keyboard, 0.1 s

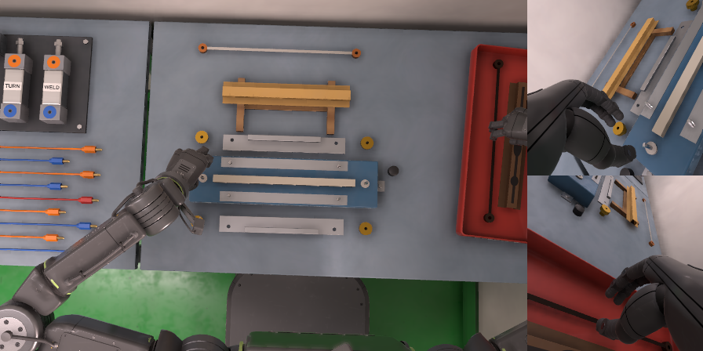R 501 1173 207, 0 100 0, -93 0 37, 25, tips 13 21 104, 20 58 106, 5 59 106, -8 34 55, -18 33 50. L -132 1117 127, 0 100 0, -46 0 -89, 32, tips 13 -18 105, 20 -62 106, 6 -62 105, -8 -34 56, -18 -33 50. Base. Camera 1240, 0 99 11, 100 0 0

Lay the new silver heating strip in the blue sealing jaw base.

R> a14 r2 w9 e3 z4 L> f11 w13 q1 x3 thumb 0 2 1
